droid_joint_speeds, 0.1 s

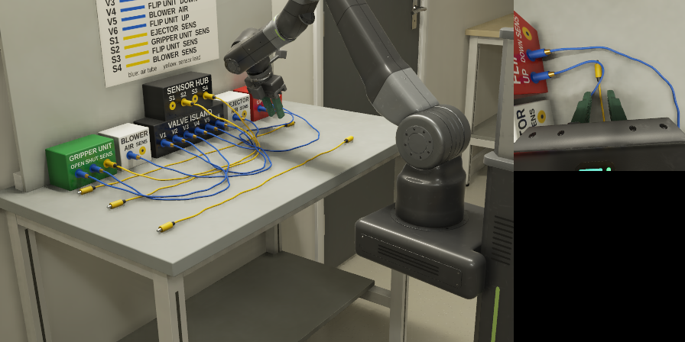R joints -2 50 70 -27 64 104, 664 -123 54, 1 -40 -91, -100 -3 0, 26. Torso joints 406. Base. Camera -733 1213 589, 70 -63 -35, -68 -73 -4

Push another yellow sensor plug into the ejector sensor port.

[-0.04, 0.11, 0.08, -0.04, -0.15, 0.13, 0.81, 0.000, 0.000, 0.000, 0.00]
